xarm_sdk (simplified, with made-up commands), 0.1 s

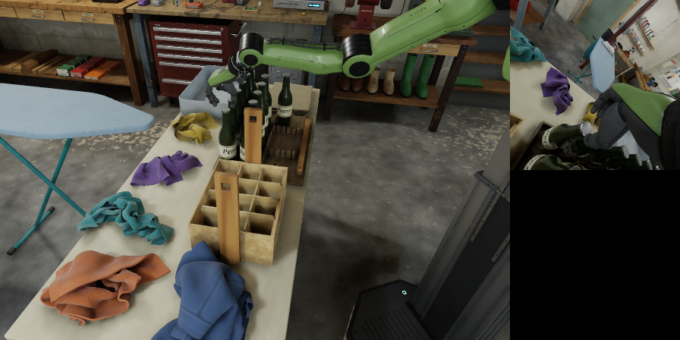R 599 -544 266, -14 -20 -97, 79 -62 1, 42, tips 15 18 124, 24 75 125, 6 75 125, -10 40 66. Base. Camera 815 434 773, -25 -75 -61, -95 31 1
arm.set_servo_cartesian([599.2, -544.2, 265.9, 179.5, 14.1, 51.7])
arm.set_gripper_position(370)
arm.move_thumb(15.0, 18.4, 124.4)
arm.move_index(23.9, 75.3, 125.3)
arm.move_middle(5.9, 75.1, 125.2)
arm.move_ring(-9.8, 40.1, 65.9)
base.move(0.0, 0.0, 0.0)

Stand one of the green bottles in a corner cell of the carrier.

arm.set_servo_cartesian([595.1, -545.0, 261.6, 179.9, 13.9, 50.8])
arm.set_gripper_position(371)
arm.move_thumb(15.2, 18.6, 124.3)
arm.move_index(23.9, 74.7, 125.3)
arm.move_ring(-9.8, 40.2, 65.4)
